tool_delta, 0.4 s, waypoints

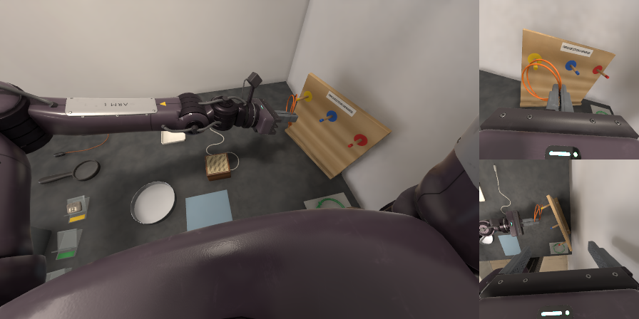R 263 61 351, 0 100 0, 98 0 22, 110. L 153 341 341, 94 27 21, 27 -21 -94, 2. Base. Camera 1327, 0 86 50, 100 0 0

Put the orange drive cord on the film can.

R500500500500500500500 L453518374505454468498
